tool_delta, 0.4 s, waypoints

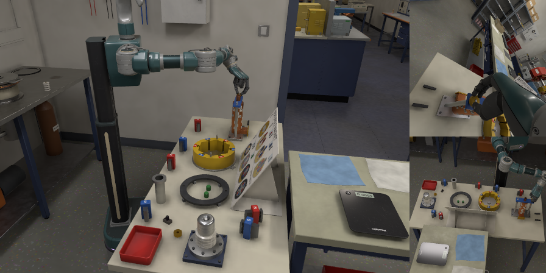R 193 577 1653, -8 98 -16, 88 0 -48, 12, tips 11 34 123, 24 59 124, 6 64 125, -10 42 56, -22 42 51. Base. Camera 1601, 0 46 89, 100 0 0

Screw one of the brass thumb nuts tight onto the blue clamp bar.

R498499503505499526488t507522491i498489496m499487495r500500500l500500500 B500500500
